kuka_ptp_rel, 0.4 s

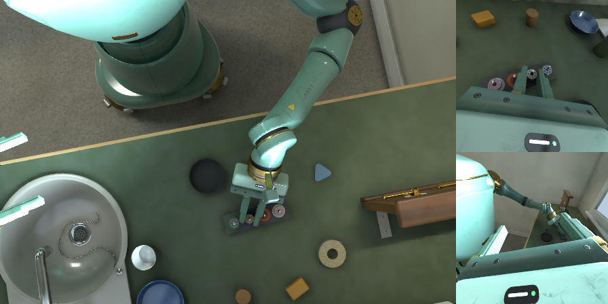R joints 54 34 -10 103 -84 104 -96, 463 -146 269, -22 97 -7, 92 23 30, 110. L joints 52 48 -46 110 54 -61 -136, 627 207 27, 73 -32 -60, -40 -92 0, 20. Torso joints 219. Camera 551 171 951, -8 2 -100, 19 98 0

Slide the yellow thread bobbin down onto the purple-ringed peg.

L: PTP_REL {A1 0.42, A2 -0.02, A3 -0.05, A4 0.07, A5 0.40, A6 -0.45, A7 0.15}
L: GRIP(34.7)
